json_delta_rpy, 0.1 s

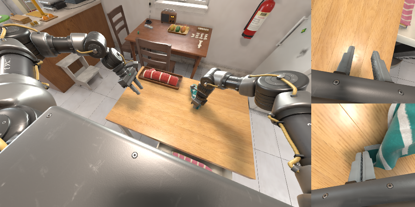R 586 -98 867, 2 -1 -100, 90 -43 2, 2. L 444 259 1052, 0 -57 -82, -100 -8 5, 34. Base. Camera 114 26 1521, 50 20 -84, 37 -93 0

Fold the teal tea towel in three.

{"right": {"position": {"x": -1.1, "y": 0.4, "z": 0.8}, "grip": 0.16}}
